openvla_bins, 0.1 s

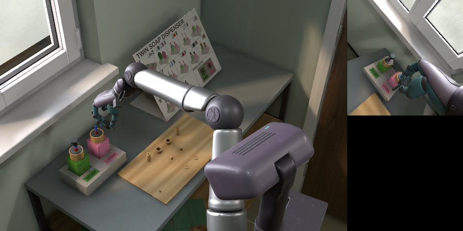R -221 21 1671, 1 75 66, -96 -18 22, 19, tips 14 29 124, 24 62 126, 6 64 125, -10 43 56, -22 42 51. Base. Camera 1354, -1 -74 -67

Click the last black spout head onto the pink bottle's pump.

120 121 130 128 118 120 10 128 128 128 128 128 128 128 128 128 128 128 128 128 128 128 128 128 128
